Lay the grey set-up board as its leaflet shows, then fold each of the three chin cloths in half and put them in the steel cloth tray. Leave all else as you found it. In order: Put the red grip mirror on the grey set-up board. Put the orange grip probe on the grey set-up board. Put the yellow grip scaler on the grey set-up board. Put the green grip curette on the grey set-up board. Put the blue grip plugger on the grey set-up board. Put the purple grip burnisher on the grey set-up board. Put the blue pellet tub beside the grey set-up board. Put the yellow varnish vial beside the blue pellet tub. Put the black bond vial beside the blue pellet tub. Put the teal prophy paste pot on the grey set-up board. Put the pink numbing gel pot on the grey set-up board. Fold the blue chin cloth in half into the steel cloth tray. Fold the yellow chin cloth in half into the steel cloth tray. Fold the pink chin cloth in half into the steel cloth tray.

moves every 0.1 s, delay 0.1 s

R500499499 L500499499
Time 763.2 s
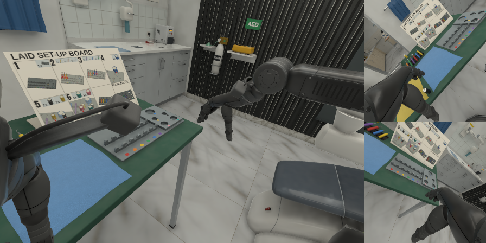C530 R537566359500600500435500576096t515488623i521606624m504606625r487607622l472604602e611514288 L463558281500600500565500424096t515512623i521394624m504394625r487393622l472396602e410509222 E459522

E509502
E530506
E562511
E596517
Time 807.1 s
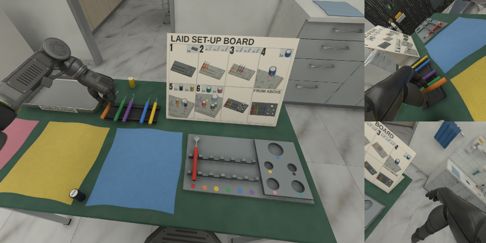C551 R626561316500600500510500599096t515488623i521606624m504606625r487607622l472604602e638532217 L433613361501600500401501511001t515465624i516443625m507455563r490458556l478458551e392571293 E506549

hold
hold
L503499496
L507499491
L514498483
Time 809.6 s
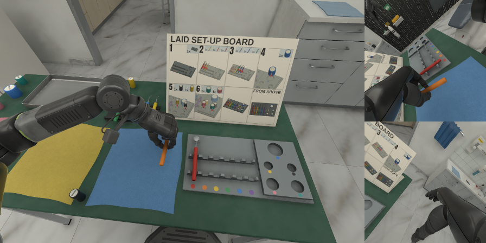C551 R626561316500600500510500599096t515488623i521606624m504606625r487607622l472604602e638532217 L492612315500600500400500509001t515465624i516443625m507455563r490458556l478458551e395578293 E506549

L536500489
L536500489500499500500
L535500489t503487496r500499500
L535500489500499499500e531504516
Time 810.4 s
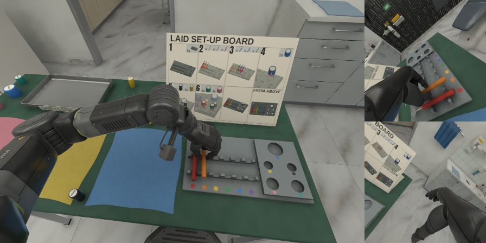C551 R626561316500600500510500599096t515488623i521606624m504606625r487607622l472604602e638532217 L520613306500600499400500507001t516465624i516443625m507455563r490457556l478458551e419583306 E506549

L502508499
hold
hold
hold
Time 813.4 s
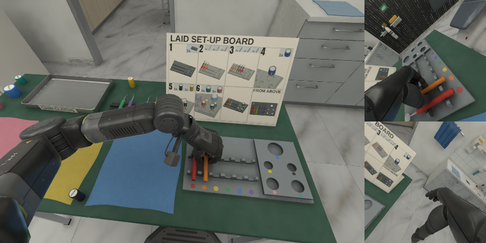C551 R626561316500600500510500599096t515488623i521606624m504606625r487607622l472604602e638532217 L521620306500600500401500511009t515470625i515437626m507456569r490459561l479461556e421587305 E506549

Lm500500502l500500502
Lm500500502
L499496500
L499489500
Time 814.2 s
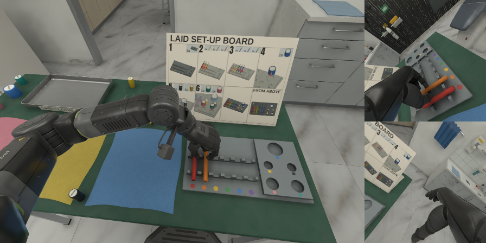C551 R626561316500600500510500599096t515488623i521606624m504606625r487607622l472604602e638532217 L517613308500600500401500511009t515470625i515436626m506457574r490459566l478461559e419584306 E506549

L453495520
L452497520
L453497520
L453498522
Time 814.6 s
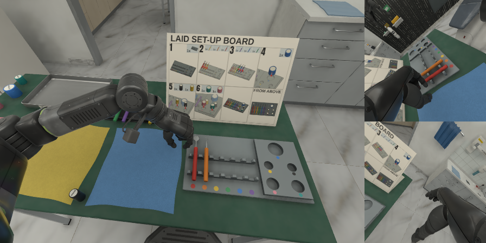C551 R626560316500600500510500599096t515488623i521606624m504606625r487607622l472604602e638532217 L498611316501600500401501511009t515470625i515436626m506457574r490459566l478461559e404580300 E506549

L453498524
L453499524
L457500526
L462500529e489491492
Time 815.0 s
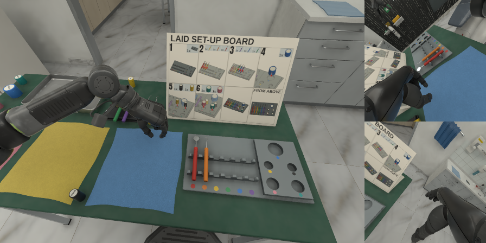C551 R626561316500600500510500599096t515488623i521606624m504606625r487607622l472604602e638532217 L479611326501600500401501511009t515470625i515436626m506457574r490459566l478461559e392576292 E506549

L474500535e501493504
L490499543
L502500549
L507499551
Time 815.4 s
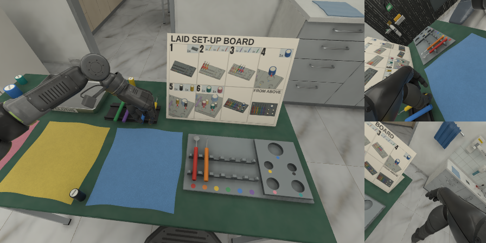C551 R626561316500600500510500599096t515488623i521606624m504606625r487607622l472604602e639532217 L471611342501600500401501511009t515470625i515436626m506457574r490459566l478461559e393574293 E506549

L507501545
L505505534
L503509520501500501500
L501511509
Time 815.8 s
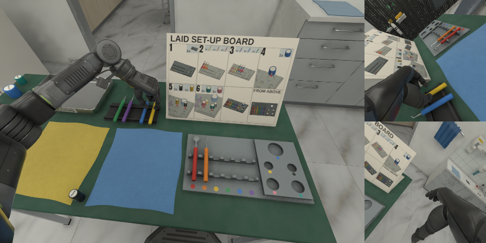C551 R626561316500600500510500599096t515488623i521606624m504606625r487607622l472604602e638532217 L473613359501600499401501511009t515470625i515436626m506457574r490459566l478461559e405574302 E506549

L499509502
hold
hold
hold
L499500499
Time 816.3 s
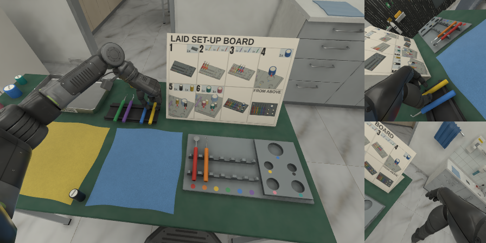C551 R626561316500600500510500599096t515488623i521606624m504606625r487607622l472604602e638532217 L474616360500600500401500511009t515470625i515436626m506457574r490459566l478461559e407575304 E506549

L499502499
L499504499
L499506499
L499507499
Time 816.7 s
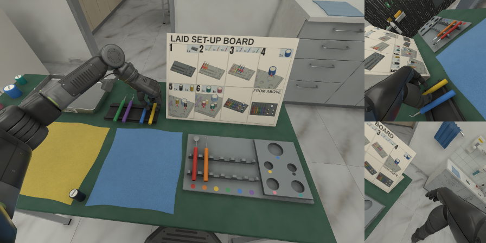C551 R626561316500600500510500599096t515488623i521606624m504606625r487607622l472604602e638532217 L474617360500600500401500511009t515470625i515436626m506457574r490459566l478461559e407576303 E506549

L499507499
L499506500
L500505500
L500504500
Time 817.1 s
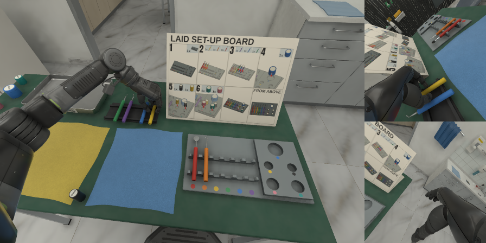C551 R626561316500600500510500599096t515488623i521606624m504606625r487607622l472604602e638532217 L474620360500600500401500511009t515470625i515436626m506457574r490459566l478461559e407577303 E506549

L499502499
hold
hold
hold
L499499500t499495500i500506500
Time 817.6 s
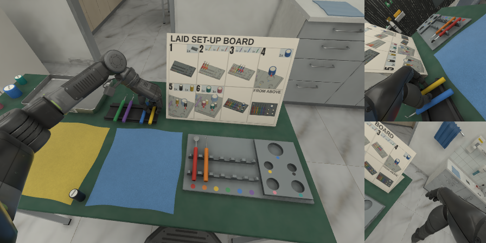C551 R626561316500600500510500599096t515488623i521606624m504606625r487607622l472604602e638532217 L474621360500600500401500511009t515470625i515436626m506457574r490459566l478461559e407578303 E506549

hold
Lt500495500i501506500
hold
Lt501495498i501506498
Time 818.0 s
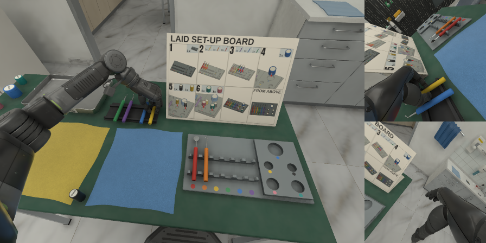C551 R626561316500600500510500599096t515488623i521606624m504606625r487607622l472604602e638532217 L474621360500600500401500511002t515466625i516441626m506457574r490459566l478461559e408578303 E506549

Lt501491497i501509497m500500497r500500498l501499498
Lt501488496i502512496r500500497
Li502511496m500500497r500500497l501500497
Lt501488496m500500497r500500497l500500498
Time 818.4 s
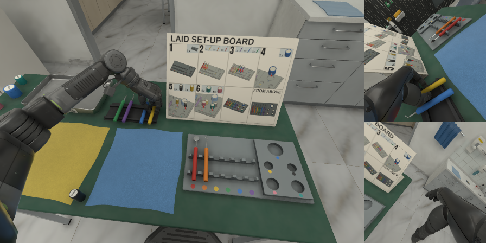C551 R626561316500600500510500599096t515488623i521606624m504606625r487607622l472604602e638532217 L474621360500600500401500511000t515465624i516443626m506457572r490459563l479460557e408578303 E506549

Lm500500497r500500497l500500498
Lm500500497r500500497l500499498
hold
Lm500500497r500499497l500499498
L499498499
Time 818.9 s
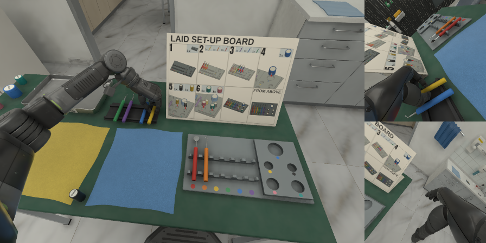C551 R626561316500600500510500599096t515488623i521606624m504606625r487607622l472604602e638532217 L474621360500600500401500511000t515464624i516443625m506456568r490459560l479460554e408578303 E506549

L499497499t502489497m500500497r500499498l500499498
L499494500
L499490500m500499498r499499498l500499498
L499487499
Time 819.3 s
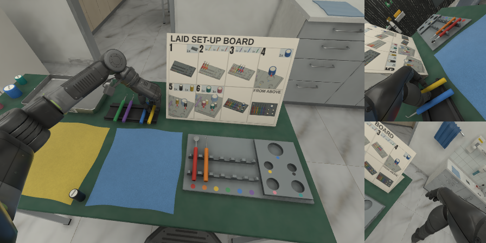C551 R626561316500600500510500599096t515488623i521606624m504606625r487607622l472604602e638532217 L474620360500600500401500511000t515465624i516443625m507456565r490458557l478458552e407577303 E506549

L499487498e496492501
L499489496
L498491493
L498493491
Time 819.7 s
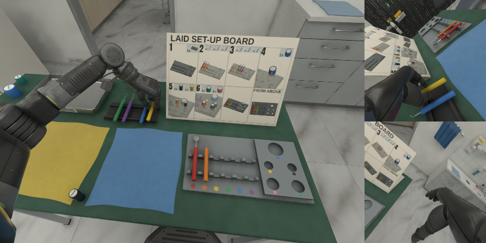C551 R626561316500600500510500599096t515488623i521606624m504606625r487607622l472604602e638532217 L474615360500600500401500511001t515465624i516443625m506455563r490458556l478458551e406574303 E506549

L498495491
L498496492
L498497495
L498498497
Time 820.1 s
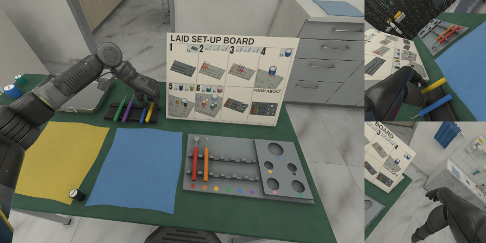C551 R626560316500600500510500599096t515488623i521606624m504606625r487607622l472604602e638532217 L474613356500600500401500511001t515465624i516443625m506455563r490458556l478458551e404574302 E506549

hold
hold
hold
L499499495
L499499488
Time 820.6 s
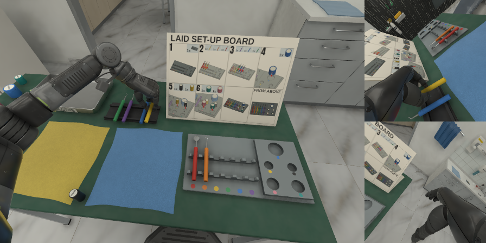C551 R626561316500600500510500599096t515488623i521606624m504606625r487607622l472604602e638532217 L473613356500600500401500511001t515465624i516443625m506455563r490458556l478458551e403574301 E506549

L497498477
L496497467
L496497462
L496497460
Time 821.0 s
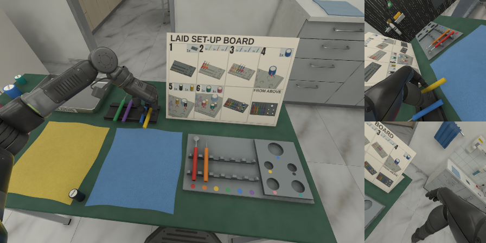C551 R626561316500600500510500599096t515488623i521606624m504606625r487607622l472604602e638532217 L473612347500600501401500511001t515465624i516443625m506455563r490458556l478458551e397575297 E506549

L496497460
L496497460e479494479
L498497462e481493481
L503498465
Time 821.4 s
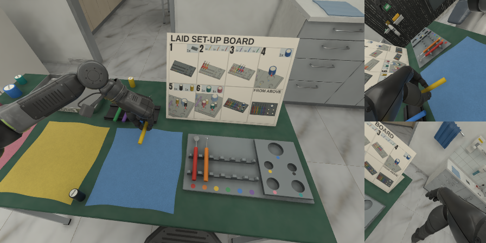C551 R626561316500600500510500599096t515488623i521606624m504606625r487607622l472604602e638532217 L471611331500600501401500511001t515465624i516443625m506455563r490458556l478458551e389574288 E506549

L514499473
L525499482
L534500487
L537499490
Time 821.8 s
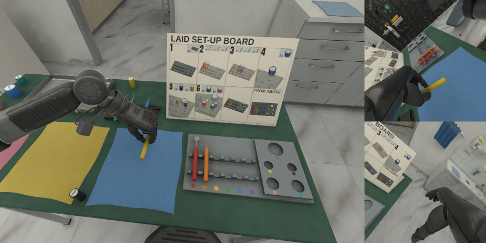C551 R626561316500600500510500599096t515488623i521606624m504606625r487607622l472604602e638532217 L477611319500600501401500511001t515465624i516443625m507455563r490458556l478458551e387574287 E506549

L539499491499499499500
L538499491
L538500490
L537499490t503488496m500500499r500499500
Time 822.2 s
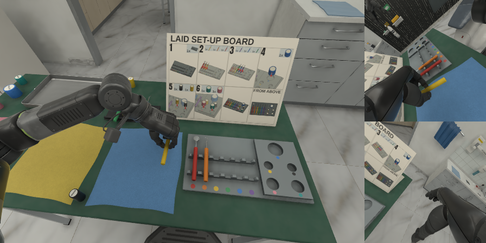C551 R626561316500600500510500599096t515488623i521606624m504606625r487607622l472604602e638532217 L493611315500600499400500510000t515465624i516443625m507455563r490458556l478458551e397578295 E506549

L537499491
L537499491e532504518
L537500490e533502517
L537500490
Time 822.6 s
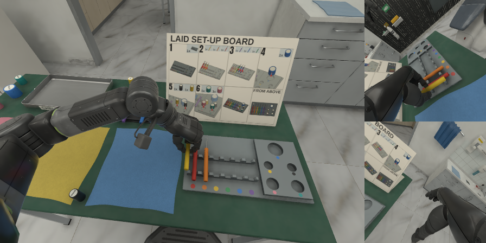C551 R626561316500600500510500599096t515488623i521606624m504606625r487607622l472604602e638532217 L509611311500600499400500510000t516464624i516443625m507455563r490457556l478458551e411581303 E506549

L537500490
L536500490500499500500
L528504492
L518508495
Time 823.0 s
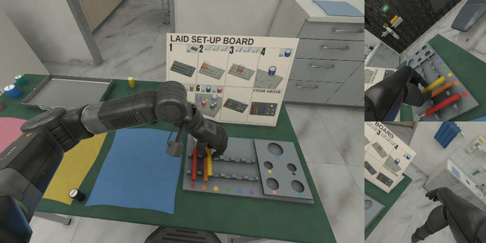C551 R626561316500600500510500599096t515488623i521606624m504606625r487607622l472604602e638532217 L525611307500600499400500510000t516464624i516443625m507455563r490457556l478458551e426582309 E506549

L507509498
L501508499
L499505500
hold
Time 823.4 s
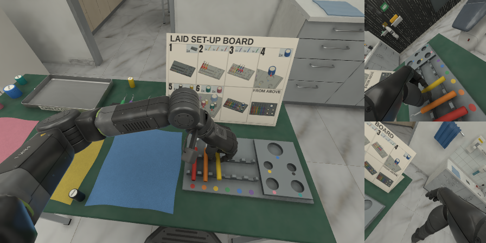C551 R626561316500600500510500599096t515488623i521606624m504606625r487607622l472604602e638532217 L529615305500600499400500509000t516464624i516443625m507455563r490457556l478458551e430585309 E506549

hold
Lt501489496
hold
L498500500500501500500
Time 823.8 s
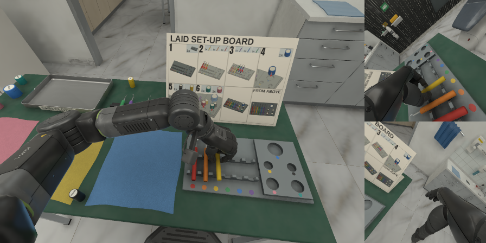C551 R626561316500600500510500599096t515488623i521606624m504606625r487607622l472604602e638532217 L530616305500600499400500509000t516464624i516443625m507455563r490457556l478458551e430585309 E506549

L498502500500502500500
L498505500500503500500
L499507500
L499507500
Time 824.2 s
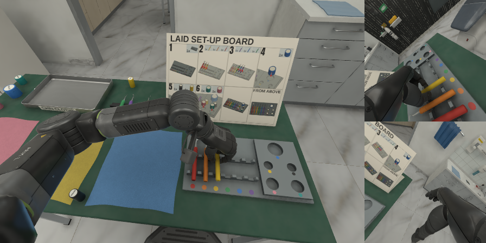C551 R626561316500600500510500599096t515488623i521606624m504606625r487607622l472604602e638532217 L529617305500600499401500512000t516465624i516443625m507455563r490457556l478458551e430585309 E506549

L499506500
L499505499
L499503499
hold
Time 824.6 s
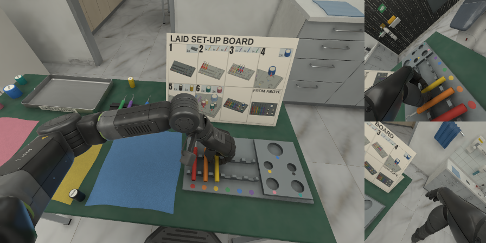C551 R626561316500600500510500599096t515488623i521606624m504606625r487607622l472604602e638532217 L529620305500600499401500512000t516465624i516443625m507455563r490457556l478458551e430587308 E506549

hold
hold
Lt500494498i500506498
Lt500501500i500501500
Li500499500
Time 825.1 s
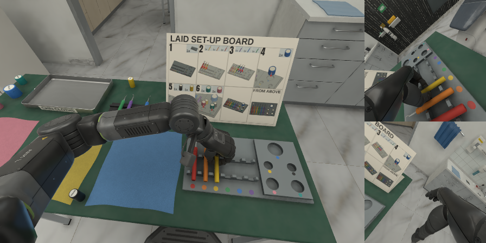C551 R626561316500600500510500599096t515488623i521606624m504606625r487607622l472604602e638532217 L529620305500600499401500512001t516465624i516443625m507455563r490457556l478458551e430587308 E506549

Lt500501500i500498500
Lt500501500i500498500
Lt500502500i500497500
Lt500502500
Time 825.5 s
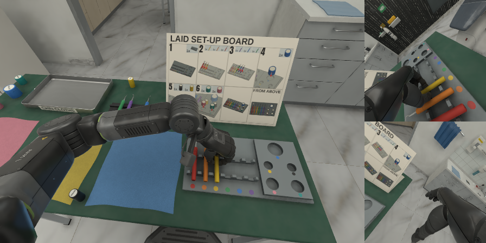C551 R626561316500600500510500599096t515488623i521606624m504606625r487607622l472604602e638532217 L529620305500600499401500512004t516467624i516441626m507455563r490457556l478458551e430587308 E506549

Li499497500m500500502r500501502l500501501
Lt500501500m500501507r500502506l501503503
Lm500500506r500501504l501502505
Lm500500503
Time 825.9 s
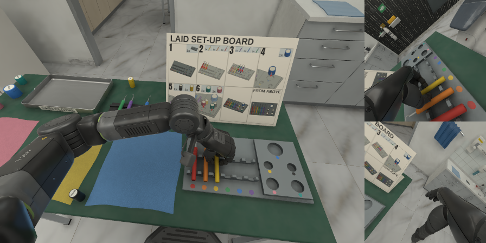C551 R626561316500600500510500599096t515488623i521606624m504606625r487607622l472604602e638532217 L529620305500600499401500512007t515469624i515437626m507456565r490458558l478459552e430587308 E506549

Lm500502504r500502504l500500502
Lm500501504l500500502
Lm500501503
Lm500500502r500500502l500500502
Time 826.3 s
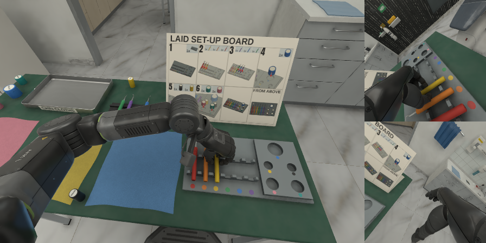C551 R626561316500600500510500599096t515488623i521606624m504606625r487607622l472604602e638532217 L529620305500600499401500512007t515469624i515437626m507458571r490461563l478460556e430587308 E506549

L499496500m500499502
L499490500r500499501l501500502
L493483502r500499501
L482480506
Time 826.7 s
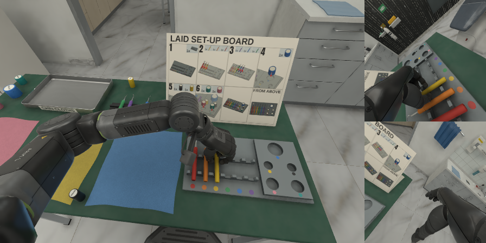C551 R626561316500600500510500599096t515488623i521606624m504606625r487607622l472604602e638532217 L529618305500600499401500512007t515469624i515437626m507457574r490460566l479460559e430586308 E506549

L469483512l500501501
L459489516
L452495518
L450497518
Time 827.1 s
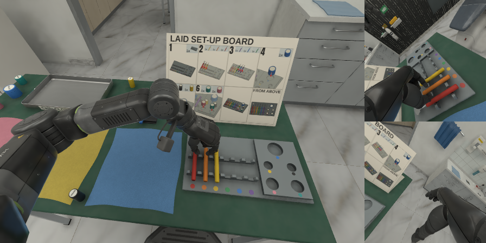C551 R626561316500600500510500599096t515488623i521606624m504606625r487607622l472604602e638532217 L516612311500600500401500512007t515469624i515437626m507457574r490460566l478461560e419582307 E506549

L451497518
L451497518
L451498519
L452498521
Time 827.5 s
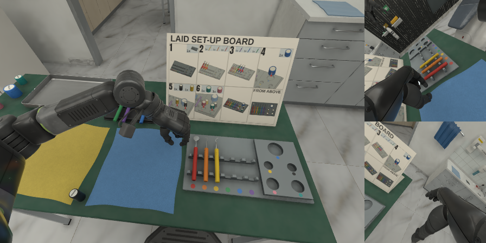C551 R626561316500600500510500599096t515488623i521606624m504606625r487607622l472604602e638532217 L496611318500600500401500512007t515469624i515437626m507457574r490460566l478461560e403579299 E506549

L455498525
L458499530
L460500533e489491493
L461501535e492491496
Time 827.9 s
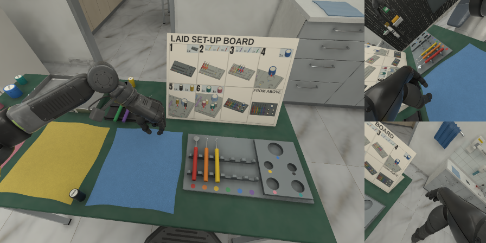C551 R626561316500600500510500599096t515488623i521606624m504606625r487607622l472604602e638532217 L478611330500600499401500512007t515469624i515437626m507457574r490460566l478461560e393576292 E506549

L462500535500500500500
L461500536
L461500536
L461501536
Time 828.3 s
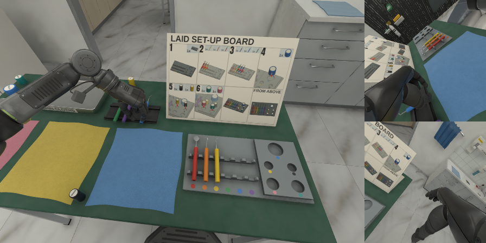C551 R626561316500600500510500599096t515488623i521606624m504606625r487607622l472604602e638532217 L461611345501600499401501512007t515469624i515437626m507457574r490460566l478461560e391573291 E506549

L462501535
L462500535501499500500
L467502530
L474506523
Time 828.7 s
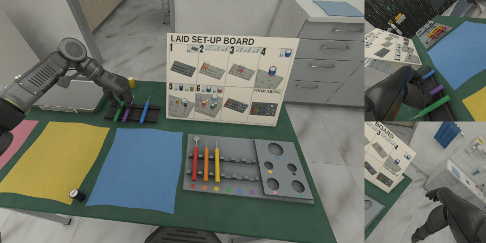C551 R626561316500600500510500599096t515488623i521606624m504606625r487607622l472604602e638532217 L446611359501600499401501511007t515469624i515437626m507457574r490460566l478461560e394572295 E506549

L484510514
L492511507
L498509501
hold
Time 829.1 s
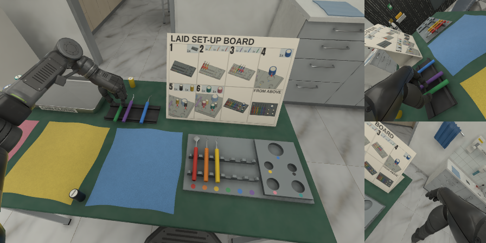C551 R626561316500600500510500599096t515488623i521606624m504606625r487607622l472604602e638532217 L440616365501600499401501512007t515469624i515437626m507457574r490460566l478461560e397572298 E506549

hold
hold
L499501500
L499503500
L499506499500500501500
